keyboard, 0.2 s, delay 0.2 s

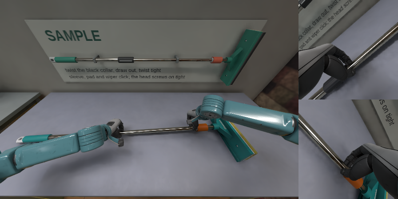R 240 471 311, 19 96 -22, -8 23 97, 13, tips 18 33 123, 22 62 125, 7 61 124. L -156 489 282, 9 99 9, 0 9 -100, 18, tips 17 -35 123, 22 -67 127, 9 -68 127. Base. Head 0 41. Camera 533, 0 66 75, 100 0 0

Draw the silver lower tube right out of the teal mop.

R> x13 thumb 1 -4 3 index 0 2 3 middle 0 0 1 L> x16 thumb 0 -2 -1 index 0 -1 0
